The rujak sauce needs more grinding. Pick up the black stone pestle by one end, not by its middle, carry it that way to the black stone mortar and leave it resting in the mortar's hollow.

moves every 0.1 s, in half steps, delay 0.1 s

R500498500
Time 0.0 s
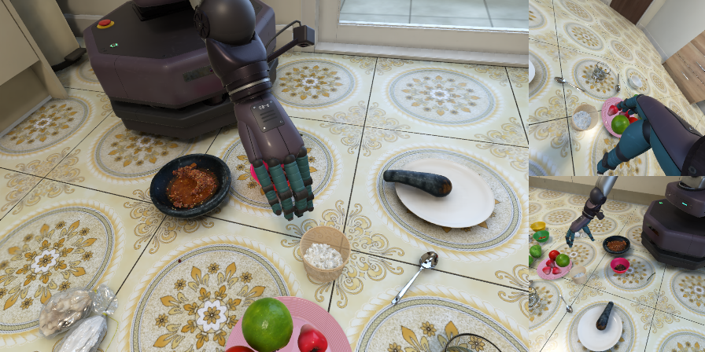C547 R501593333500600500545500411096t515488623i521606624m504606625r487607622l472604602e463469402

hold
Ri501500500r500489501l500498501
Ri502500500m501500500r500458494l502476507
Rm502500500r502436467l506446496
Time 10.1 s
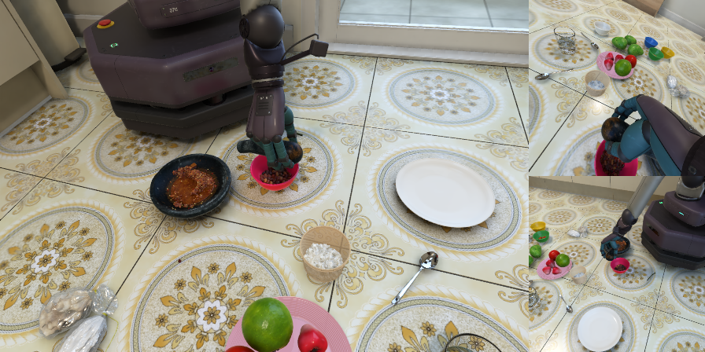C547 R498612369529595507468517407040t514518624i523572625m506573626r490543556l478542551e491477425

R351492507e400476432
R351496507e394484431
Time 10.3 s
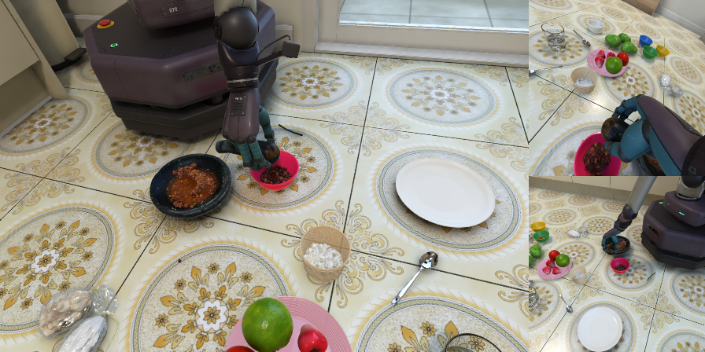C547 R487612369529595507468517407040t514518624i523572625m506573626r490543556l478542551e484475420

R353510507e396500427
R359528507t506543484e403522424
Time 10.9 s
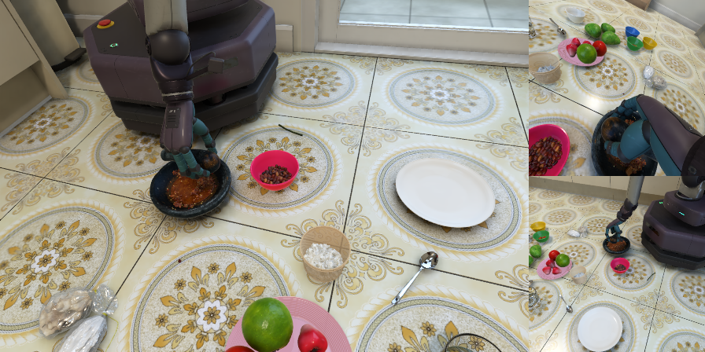C547 R457621371529595508468517407040t516518624i523573625m506572626r490543556l478542551e466485401

R484582501e507592454
R494562502e512570471
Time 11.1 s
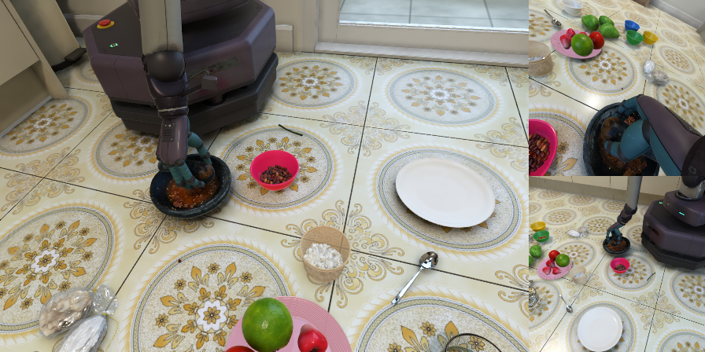C547 R455629371529595508468518407040t516518624i523573625m506572626r490543556l478542551e467493397

R498536500e511544487
hold
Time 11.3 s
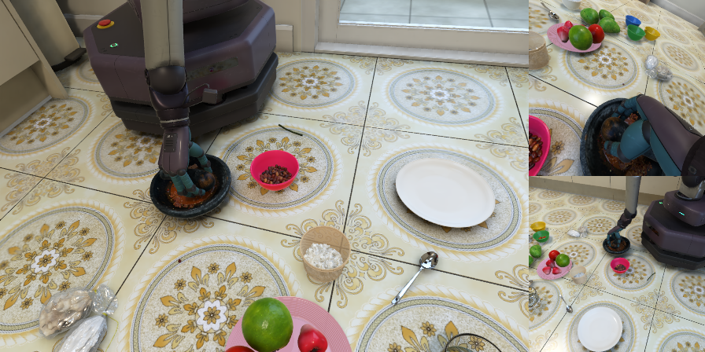C547 R454634371529595508468517407040t516518624i523573625m506572626r490543556l478542551e467497395

hold
Rt504546482i498475493m500475490
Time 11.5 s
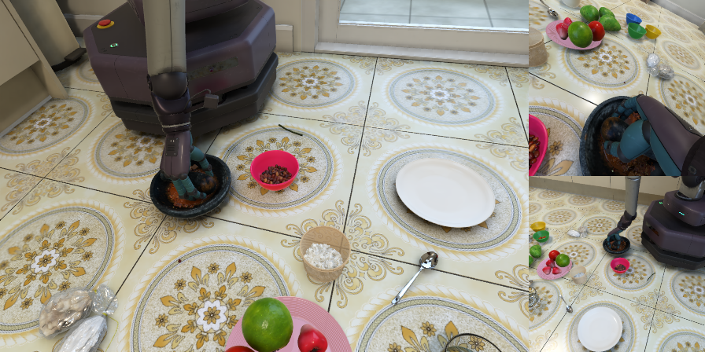C547 R454636371529595508468517407040t516518624i523573625m506572625r490543556l478542551e468498395

hold
hold
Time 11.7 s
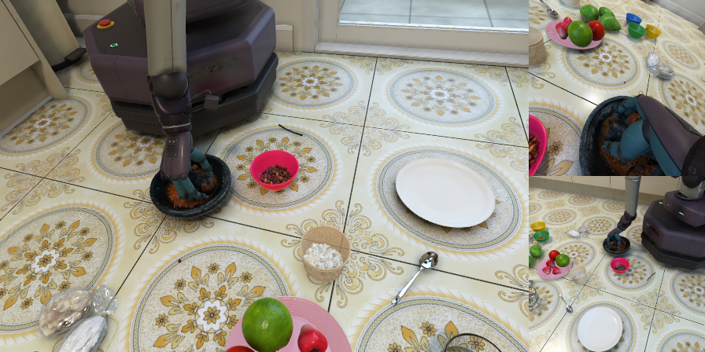C547 R454636371529595508468517407040t516518624i524572625m506572626r490543556l478542551e468498395

hold
Rt504547481i496474492m498475490
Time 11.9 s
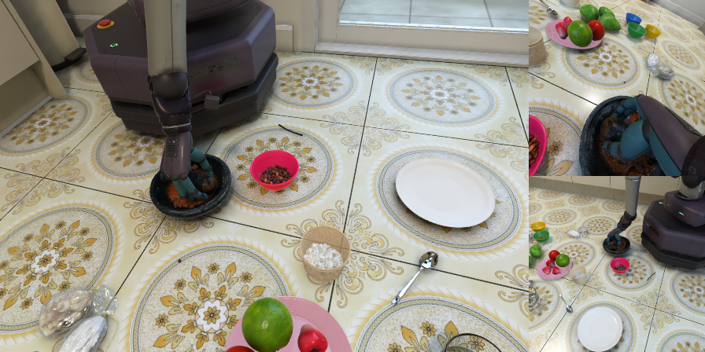C547 R454636371529595508468517407039t516517625i525572625m507572626r490543556l478542551e468498395

hold
hold
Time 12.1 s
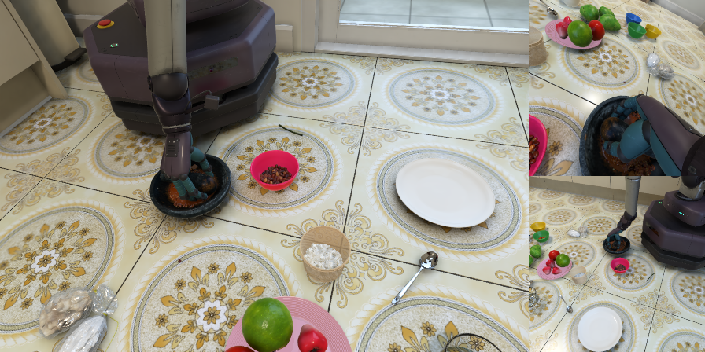C547 R454636371529595508468517407039t516517625i525572626m506572626r490543556l478542551e468498395

hold
hold
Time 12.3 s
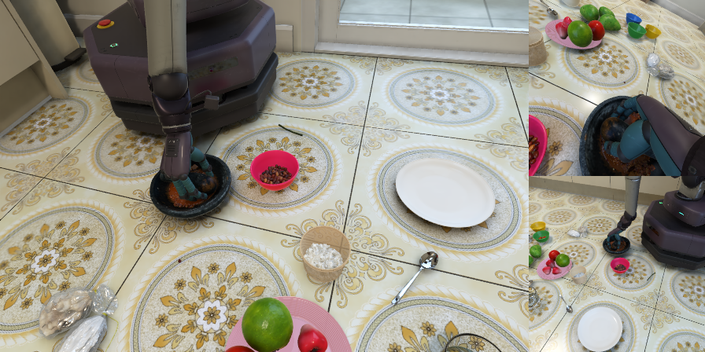C547 R454636371529595508468517407039t516517625i525571626m506571626r490543556l478542551e468498395

hold
hold
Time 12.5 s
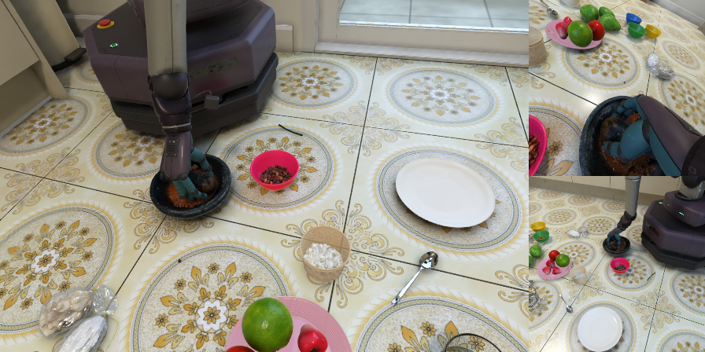C547 R454636371529595508468517407039t516517625i525571626m506571626r490543556l478542551e468498395

hold
hold
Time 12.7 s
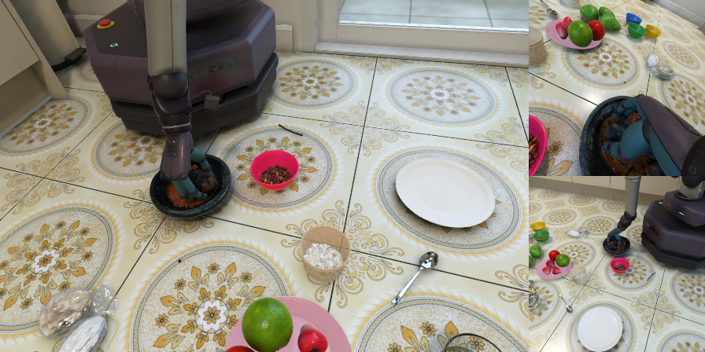C547 R454636371529595508468517407039t516517625i525571626m506571626r490543556l478542551e468498395

hold
hold
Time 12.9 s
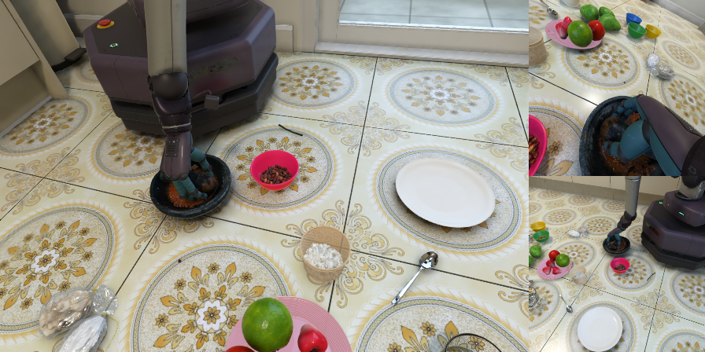C547 R454636371529595508468517407039t516517625i525571626m506571626r490543556l478542551e468498395

hold
hold
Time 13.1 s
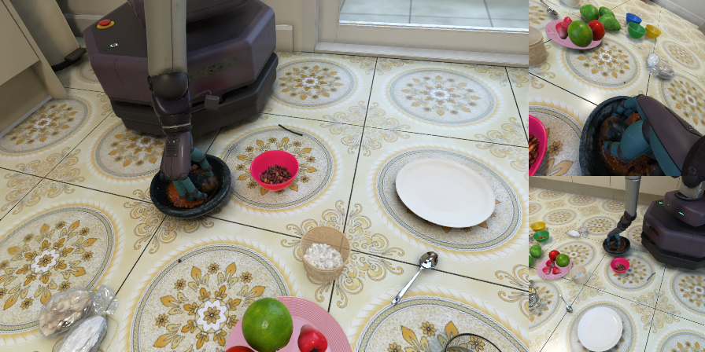C547 R454636371529595508468517407039t516517625i525571626m506571626r490543556l478542551e468498395

hold
hold
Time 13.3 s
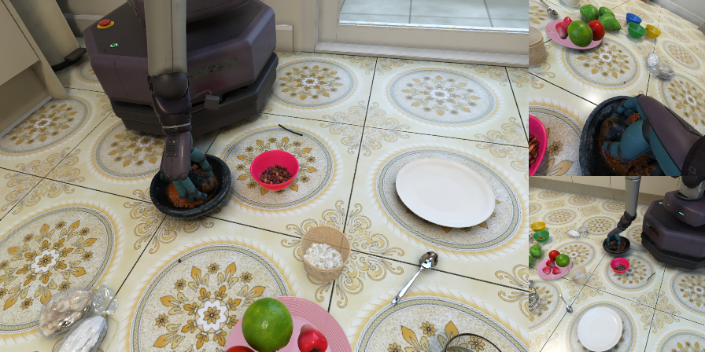C547 R454636371529595508468517407039t516517625i525571626m506571626r490543556l478542551e468498395

hold
hold
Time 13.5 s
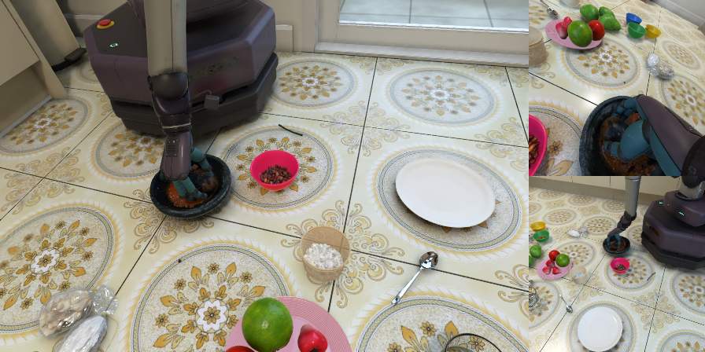C547 R454636371529595508468517407039t516517625i525571626m506571626r490543556l478542551e468498395

hold
R500500502500500498500t503544484i497477493m500477491r500500501
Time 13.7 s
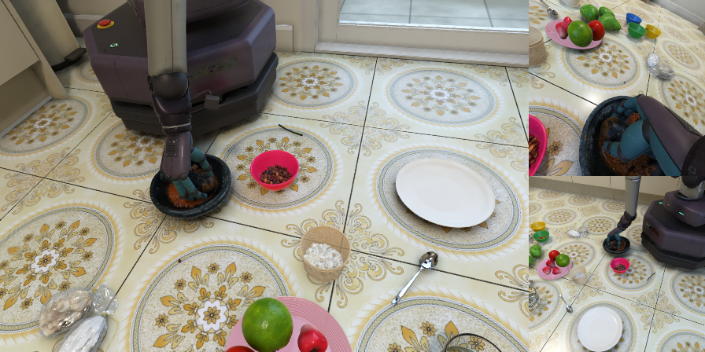C547 R454636371529595508468517407039t516517625i525571626m506571626r490543556l478542551e468498395

Rt501526494i498490498m500490496r500498504l501498502
Rt499503500i499505500m500505499r500498507l501498506
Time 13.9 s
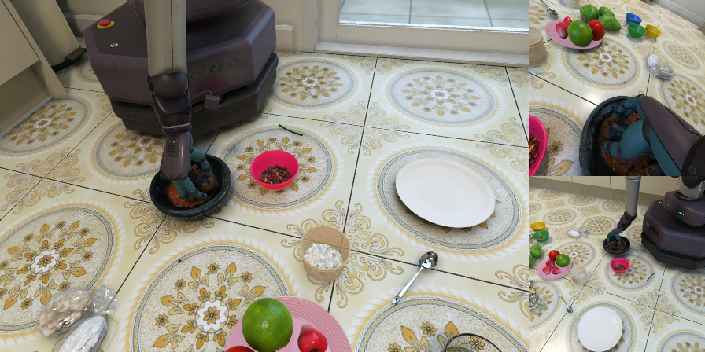C547 R454636371529595508468518407040t516517625i525572626m507572626r490543557l478541551e468498395

Rt499494500i499510500m500511499r500498508l501498508
Rt499493500i499511499m500511499
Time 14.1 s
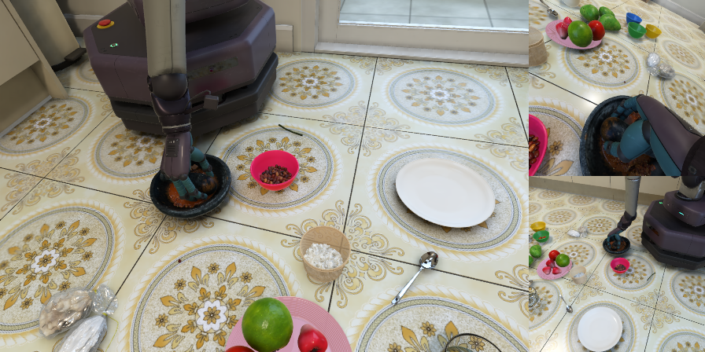C547 R454636371530595508468518407043t516517625i524575626m506575626r490541561l479540555e467498395

Rt499492499i499508499m500509499r500499503
Rt500497500i500503500m500503500r500500502l500500501
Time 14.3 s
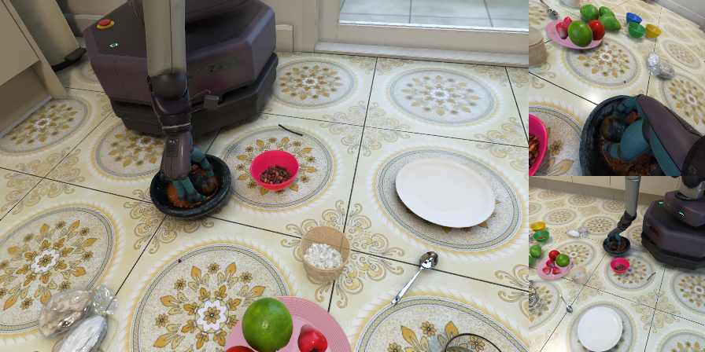C547 R454636371530595508468518407057t515511625i524583625m506583625r490541565l479539559e467498395

Ri500499500r500500502
R500486500t500501500m500498501r500500502
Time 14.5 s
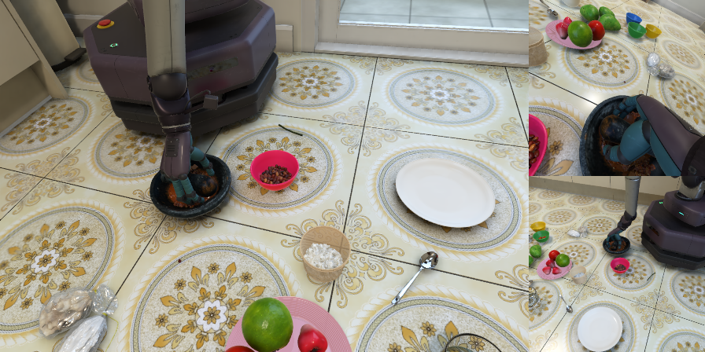C547 R454636371530595508468518407059t515510624i524584625m506584625r490541565l479539559e467498395

R500460500
R500424498
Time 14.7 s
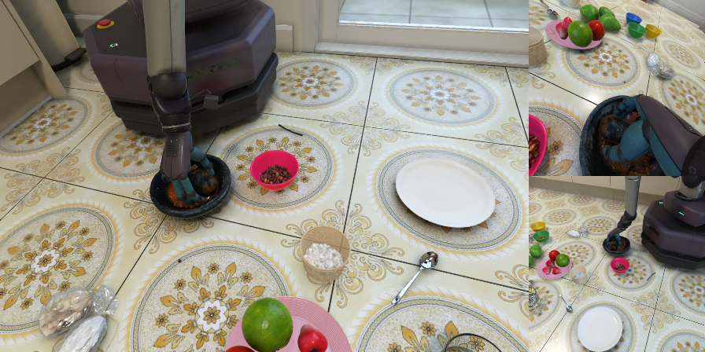C547 R454635371530595508468518407057t515511624i524583625m506583625r490540566l479539559e467496395

R498390500
R498376500r500500499
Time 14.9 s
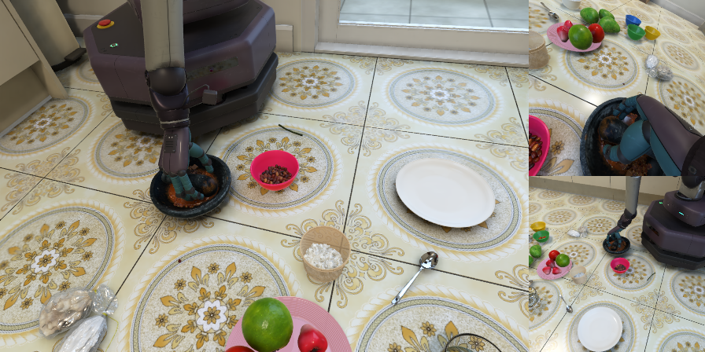C547 R454629371530595508468518407056t515511624i524582625m506582626r490540567l479539559e465489398

R500378502
R500404502
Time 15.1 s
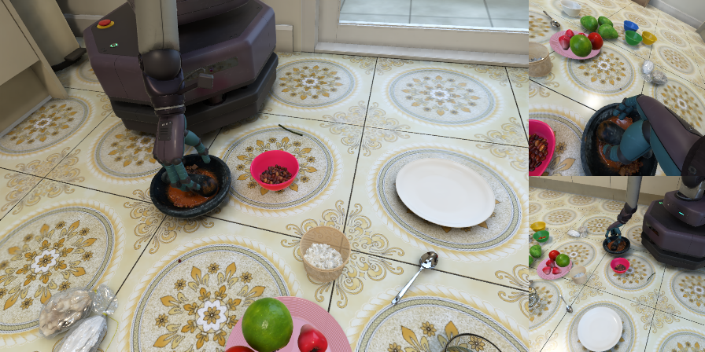C547 R454619371530595508468517407056t515511624i524582625m506582626r490540566l479539559e462479404

R500440502
hold
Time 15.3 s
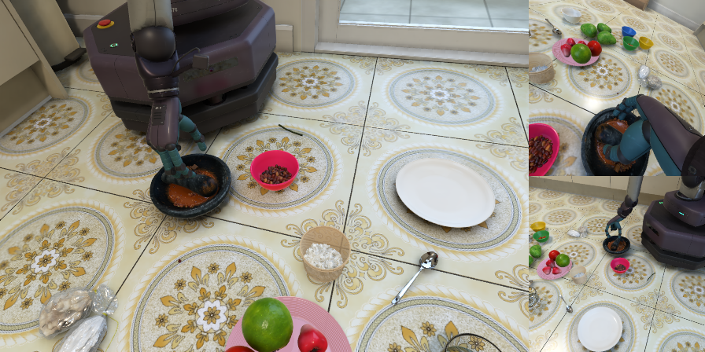C547 R454612371530595508468517407056t515511624i524582625m506582626r490540566l479539559e460472408

R500488500
hold
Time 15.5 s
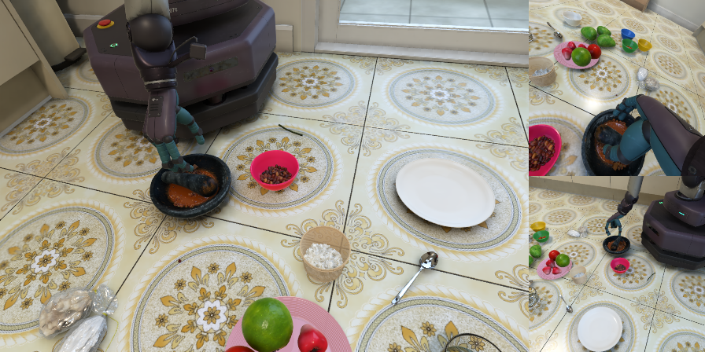C547 R454610371530595508468518407056t515511624i524582625m506582626r490540566l479539559e459471409

hold
hold
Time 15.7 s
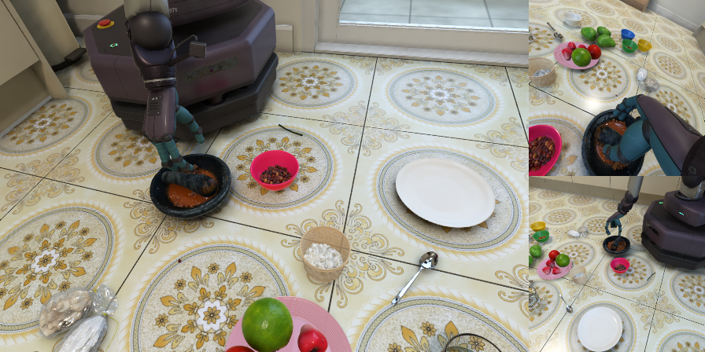C547 R454609371530595508468518407056t515511624i524582625m506582626r490540566l479539559e459471409

hold
hold
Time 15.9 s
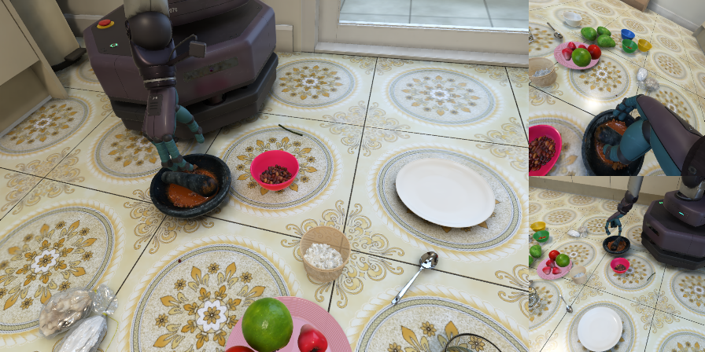C547 R454609371530595508468518407056t515511624i524582625m506582626r490540566l479539559e459471410

hold
R500500500
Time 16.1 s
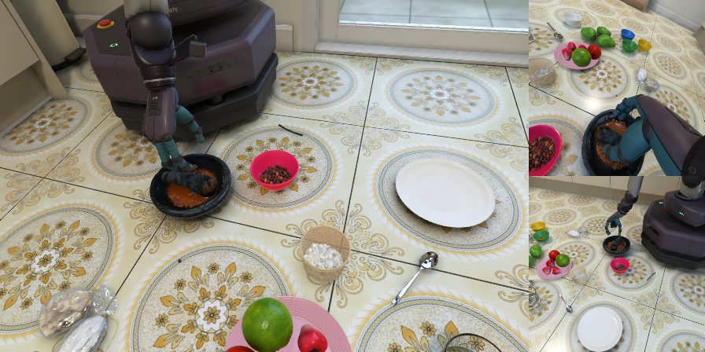C547 R454609371530595508468518407056t515511624i524582625m506582626r490540566l479539559e459471410

hold
hold
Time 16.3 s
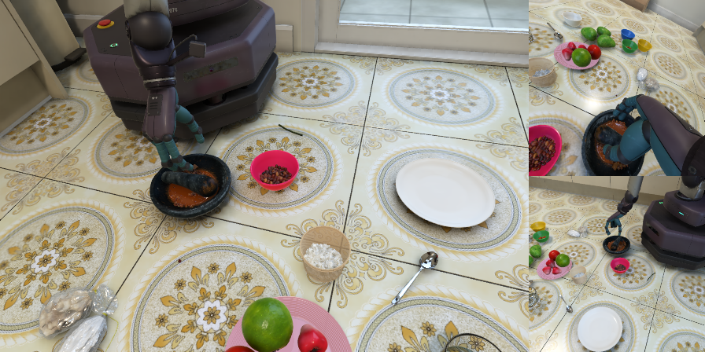C547 R454609371530595508468518407056t515511624i524582625m506582626r490540566l479539559e459471409

hold
hold
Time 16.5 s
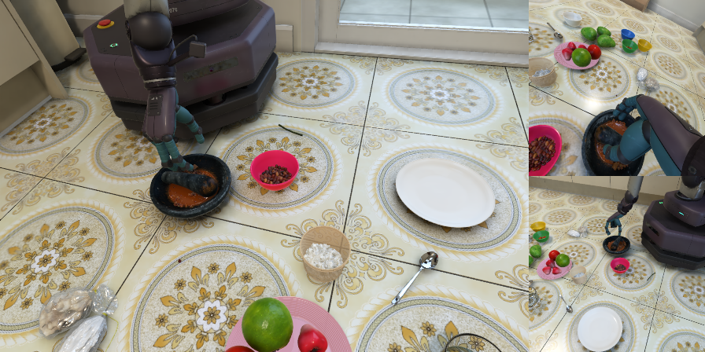C547 R454610371530595508468518407056t515511624i524582625m506582626r490540566l479539559e459471409

hold
hold
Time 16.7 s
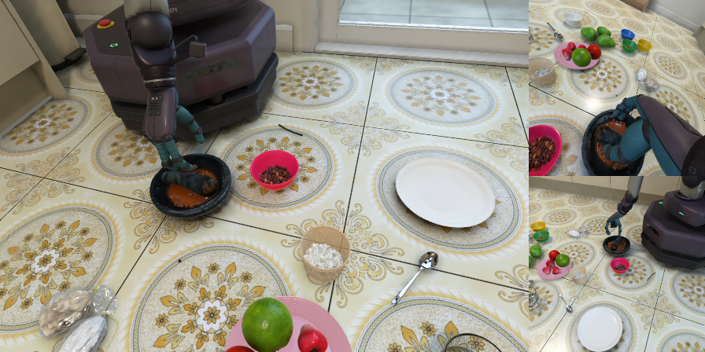C547 R454610371530595508468518407056t515511624i524582625m506582626r490540566l479539559e459471409

hold
hold
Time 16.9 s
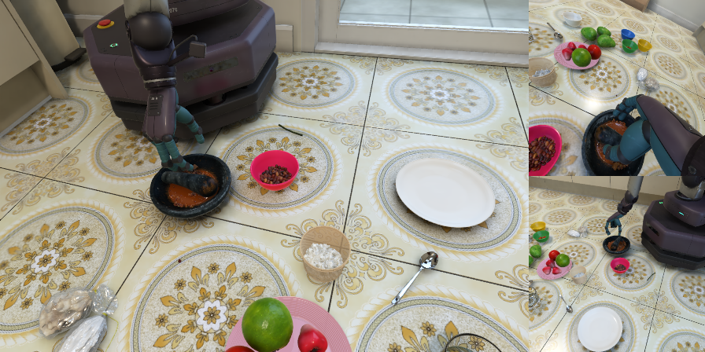C547 R454610371530595508468518407056t515511624i524582625m506582626r490540566l479539559e459471409

hold
hold
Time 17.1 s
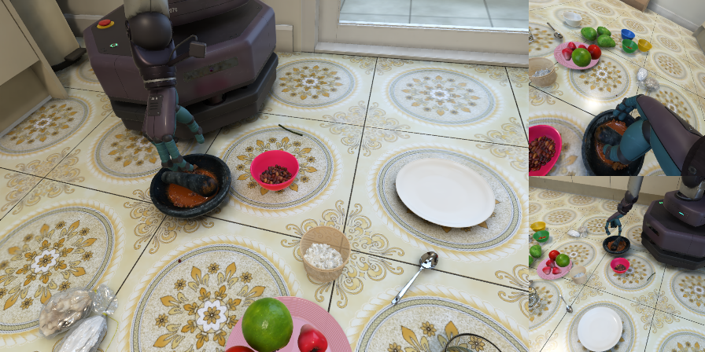C547 R454610371530595508468518407056t515511624i524582625m506582626r490540566l479539559e459471409

hold
hold
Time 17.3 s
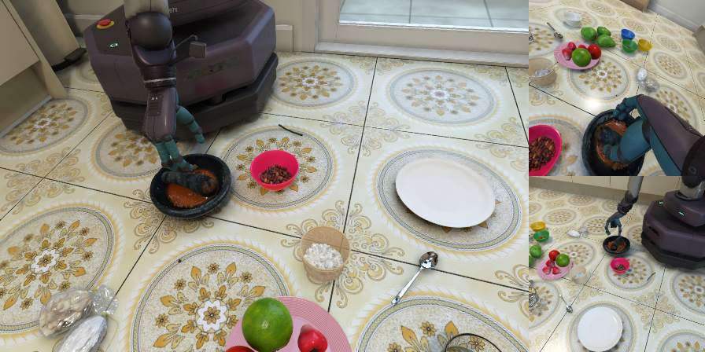C547 R454610371530595508468518407056t515511624i524582625m506582626r490540566l479539559e459471409

hold
hold
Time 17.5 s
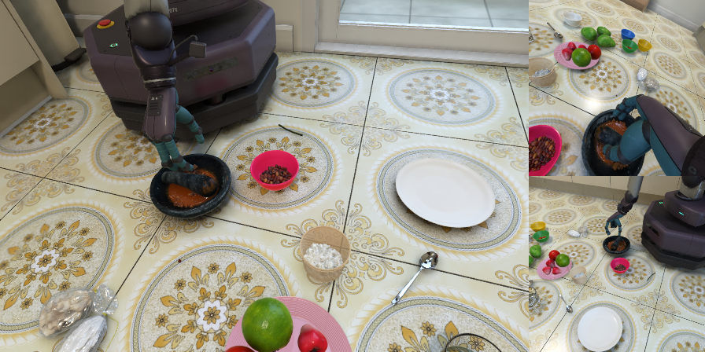C547 R454610371530595508468518407056t515511624i524582625m506582626r490540566l479539559e459471409

hold
hold
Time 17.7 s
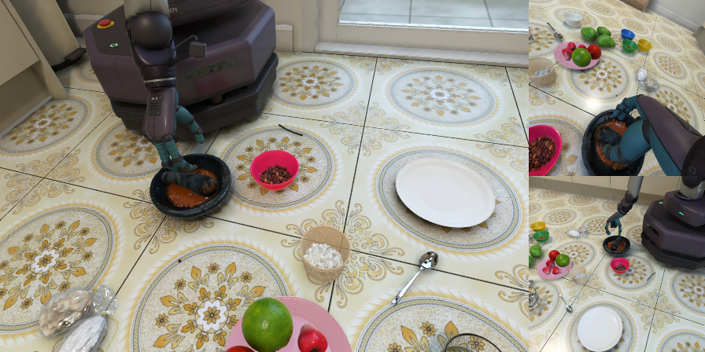C547 R454610371530595508468518407056t515511624i524582625m506582626r490540566l479539559e459471409

hold
hold
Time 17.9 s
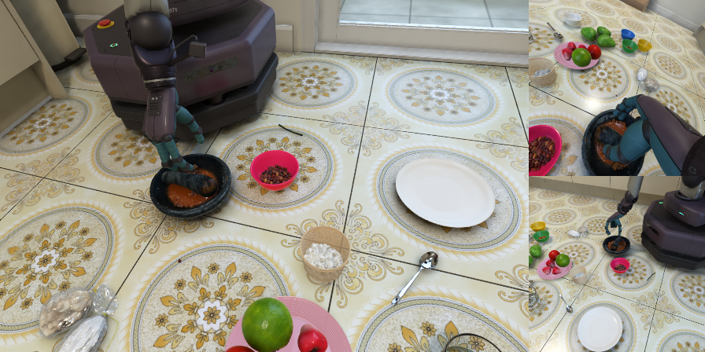C547 R454610371530595508468518407056t515511624i524582625m506582626r490540566l479539559e459471409

hold
hold
